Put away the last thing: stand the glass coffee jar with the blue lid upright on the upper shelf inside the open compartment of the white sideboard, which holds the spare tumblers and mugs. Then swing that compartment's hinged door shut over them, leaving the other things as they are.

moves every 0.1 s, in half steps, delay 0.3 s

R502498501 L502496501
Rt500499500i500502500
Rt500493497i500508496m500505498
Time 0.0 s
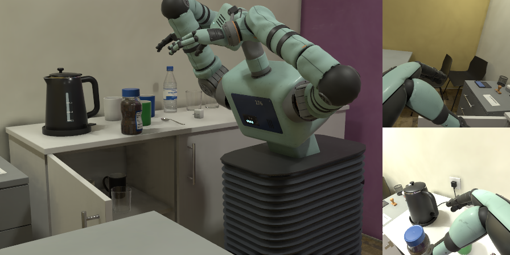C511 R482513709452562439422502563081t513490603i518589604m503590605e492477660 L501511570433554551567515573080t513510603i518411604m503411605e587527515

Rt499487492i500515491m500512493
Rt500483489i500518488m500514491
Rt499486489i500516488m500513490
Rt499491492i500508493m500511491
Ri500505494
Rt501498498
Ri500500499m500500501
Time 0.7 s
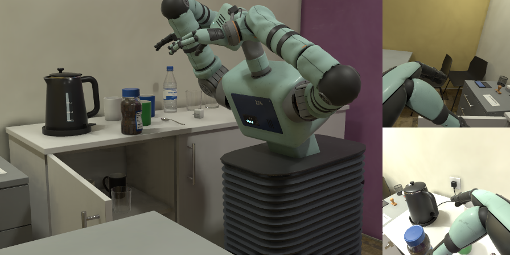C511 R482513709452562439422502563081t512473593i518605596m503603597e492477660 L501511570433554551567515573080t513510603i518411604m503411605e587527515

R504494498504500501500t501504504i500495504m500495504
R506492492511500498500
R509488482521502495500m500496503 L502498501
R511484471528502496500t500501501i500499500m501500500
R512482467532502494500t500503502i500496502m500498501
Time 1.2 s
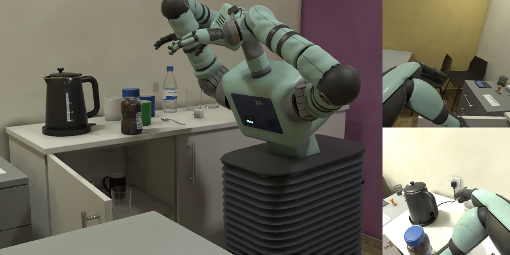C511 R482513709452563440422501563081t512470590i518608592m503609593e492477660 L501511570433554551567515573080t513510603i518411604m503411605e587527515

R512482467535502493500t501500500i500499500m500499501e492546432
R509484467535502493500t500501500i500498501e495550432
R509486464535502493500t500507504i500495503m500496502e495554436
R506486465535502493500t500500501i500502500m500501500e499558434
R505488466536502492500t500499500i500503499e498564439
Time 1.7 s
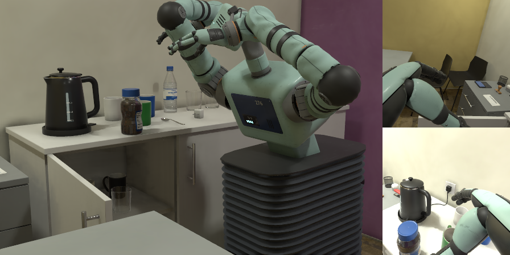C511 R485510702454580461423487563081t513474594i518602595m504604596e489486646 L501511570433554551567515573080t513510603i518411604m503411605e587527515

R503492465534500490500m500502499
R500494463534500490500
R497498463534500490500
R493500462534500490500e477580471
R488504462534500490500
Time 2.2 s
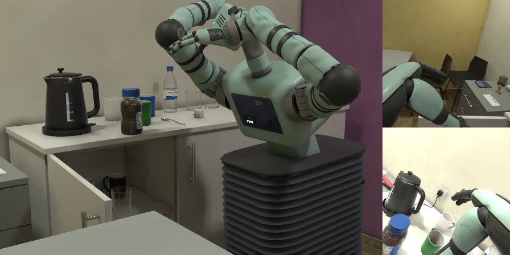C511 R487508692461592492423472557081t513475595i518604595m503605596e488501630 L501511570433554551567515573080t513510603i518411604m503411605e587527515

R484508461533500489500
R480514460531500488500
R472522460532500486500
R466530462532500484500
R460538466531498481500
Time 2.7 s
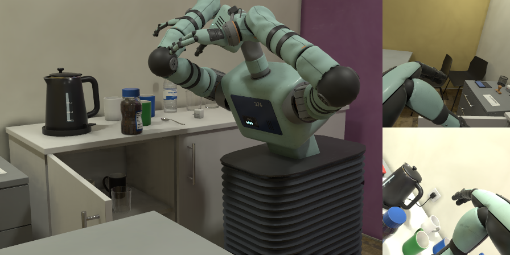C511 R484509682470592524420462547081t513474594i518604595m503605596e483522622 L501511570433554551567515573080t513510603i518411604m503411605e587528515

R457546471531498481500
R456554475529498481500
R455558480525496479500
R453562483527496477500e519610529
R452566485527496477500e523608537
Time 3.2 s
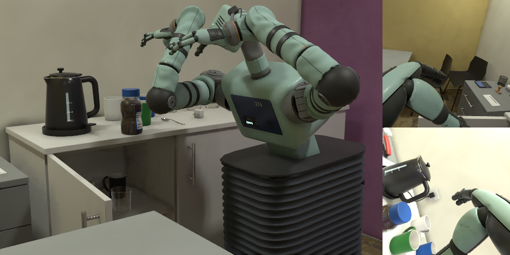C511 R474518672484583553414462534081t513474594i518604595m503605596e482552620 L501511570433554551567515573080t513510603i518411604m503411605e587527515

R451570486525496476500e528598536
R448574487525496473500e528590536
R447576488525496473500e528582540
R450574491522496477500e520570547
R455570494519496477500e516558546
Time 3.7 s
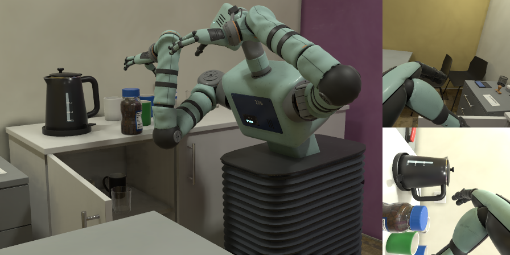C511 R461537667500568573406475523081t513474594i518604595m503605596e486581628 L501511570433554551567515573080t513510603i518411604m503411605e588527515

R462560497517496480500
R470546498513498485500
R477534498508498489500
R483526500507498490500
R489516502
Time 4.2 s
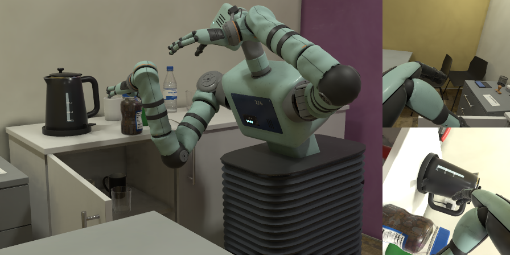C511 R449556665512549587402494517081t513474594i518604595m503605596e492599639 L501511570433554551567515573080t513510603i518411604m503411605e588527515

hold
R500498503500500500500
hold
hold
hold
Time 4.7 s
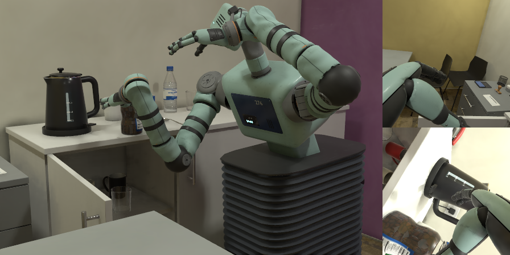C511 R444563664514542590401500516081t513474594i518604595m503605596e493603642 L501511570433554551567515573080t513510603i518411604m503411605e588527515

R502496501
R502492504
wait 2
R502498504i500498501m500499500
R503502517t500502501i500497502
R505506534t500507503i500494503m500497501
R508512550t500504503i500497502m500497503
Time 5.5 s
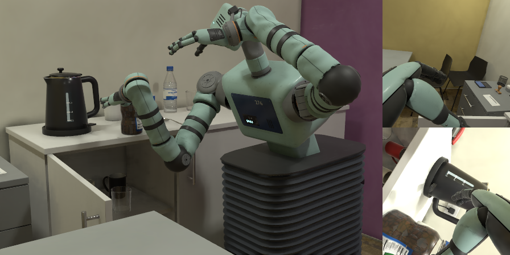C511 R444562665514542590401500516081t513474594i518604595m503605596e493602642 L501511570433554551567515573080t513510603i518411604m503411605e588527515

R509514562t500506503i500495502m500498501
R510512564t500497499i500500501m500500501
R509508562t500500501i500497502m500496503
R510504554t500501501i500498502
R508502543i500495503m500495503
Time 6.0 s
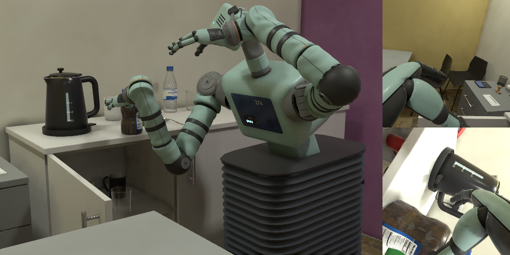C511 R446566677514542590401500516081t513480598i518598598m503601598e493607649 L501511570433554551567515572080t513510603i518411604m503411605e588527515

R505500531t500504502i500496503m500495503
R505500521t500504502
hold
R502498504
Rt500503501i500497501m500496502
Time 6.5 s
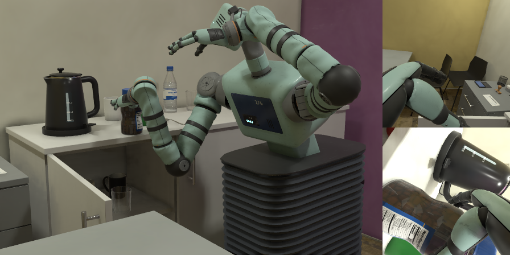C511 R448567688514542590401500516081t513482599i517595602m504596602e493611657 L501511570433554551567515572080t513510603i518411604m503411605e588527515

Ri500493503m500495503
Rt500502501m500495502
Rt500503502m500495501
Rt500503502i500497501m500495500
Rt500504502i500495500m500495500
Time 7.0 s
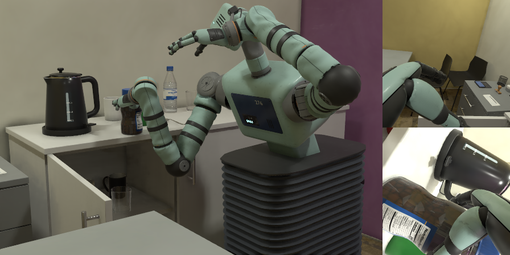C511 R448567689514542590401500516081t513486601i517590604m504591605e493611658 L501511570433554551567515572080t513510603i518411604m503411605e588527515

Rt500501500m500495500
Ri500502499m500495500
Rm500495500
Rm500495500
Rt500515505i500490502m500497500
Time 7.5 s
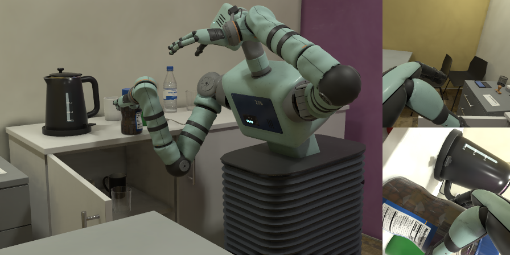C511 R448567689514542590401500516081t513486602i517583605m504583605e493611658 L501511570433554551567515573080t513510603i518411604m503411605e588527515

Rt501531506i500479502m500492500
Rt501544504i500471501m500487500
Rt501542501i499473500m500484499
Ri499473500m500482499
Rt501537500i499472500
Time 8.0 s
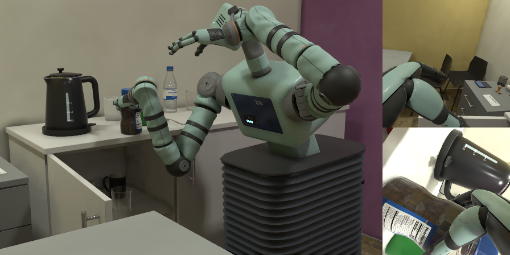C511 R448567689514542590401500516077t513492604i518582605m504582605e493611657 L501511570433554551567515573080t513510603i518411604m503411605e588527515

Rt501535500
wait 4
R499498504
hold
R500500503
hold
hold
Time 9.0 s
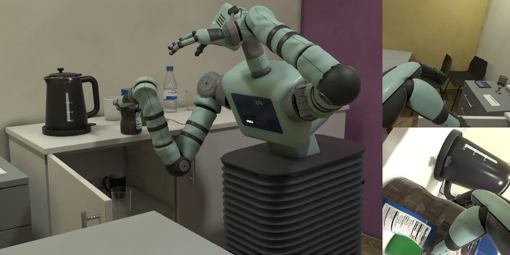C511 R448567689514542590401500516072t513497605i518581605m503581605e493611658 L501511570433554551567515573080t513510603i518411604m503411605e588527515

R502478501t500534500e480490497
R501460496500496500500
R496460468500484500500
R496468435500472500500
R495478419500466500500
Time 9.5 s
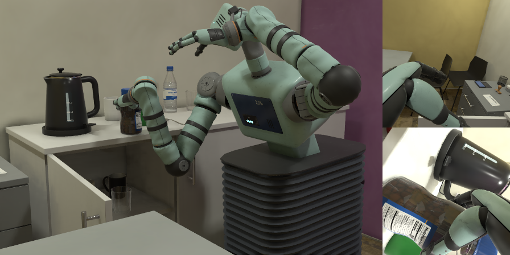C511 R448566689514542590401500516072t514496605i518581605m503581605e491611658 L501511570433554551567515573080t513510603i518411604m503411605e587527515

R493490418500464500500
R490496418500464500500
R490496418499464502500t497534500
R492496417499462502500e522500484
R493498418500462500500e512502494
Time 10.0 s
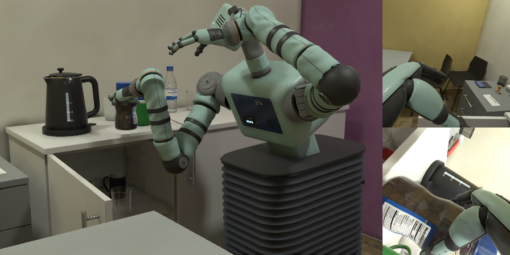C511 R445560672491542590400500490072t514496605i518581606m504581606e492606648 L501511570433554551567515573080t513510603i518411604m503411605e587527515

R491512424500462500500e508510509
R486532435500464500500e515524523
R483562455498470499500e526542549
R484588478498474499500e526554583
R486598492497478500500e510552612
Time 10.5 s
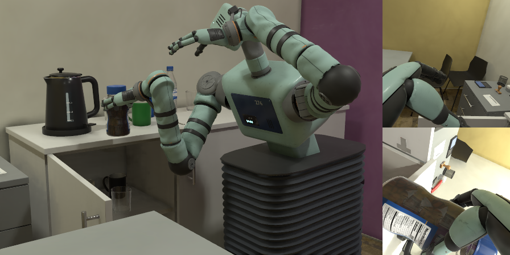C511 R441562649460541582410500456072t513496605i518581606m504581606e497606645 L501511570433554551567515573080t513510603i518411604m503411605e588527515

R487602501498482499500e495540628
R498602513498486499500e503530624
R508600526e524524609
R522592541498502499500e541518592
R533580554498510499500e552512578
